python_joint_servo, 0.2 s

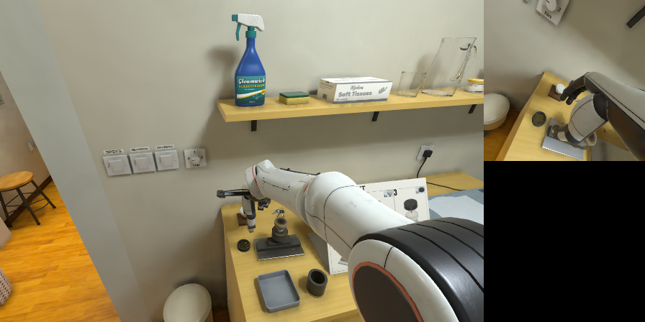R joints -26 12 104 -24 33 14, 635 272 1031, 1 0 -100, 97 24 1, 68, tips 21 22 176, 34 111 178, 9 112 178, -14 57 93, -30 56 84. Torso joints 505. Base. Camera 31 176 1599, 86 18 -48, 20 -98 0
arm.servo_j([-0.452, 0.208, 1.808, -0.412, 0.577, 0.249])
arm.gripper.move(0.068)
arm.move_thumb(0.021, 0.022, 0.176)
arm.move_index(0.034, 0.111, 0.178)
arm.move_middle(0.009, 0.112, 0.178)
arm.move_ring(-0.014, 0.057, 0.093)
arm.move_little(-0.030, 0.056, 0.084)
torso.move(0.505)
base.move(0.000, 0.000, 0.000)

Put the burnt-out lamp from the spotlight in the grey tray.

arm.servo_j([-0.367, 0.163, 1.797, -0.304, 0.629, 0.055])
arm.gripper.move(0.069)
arm.move_thumb(0.021, 0.022, 0.177)
arm.move_ring(-0.014, 0.057, 0.094)
arm.move_little(-0.031, 0.056, 0.084)
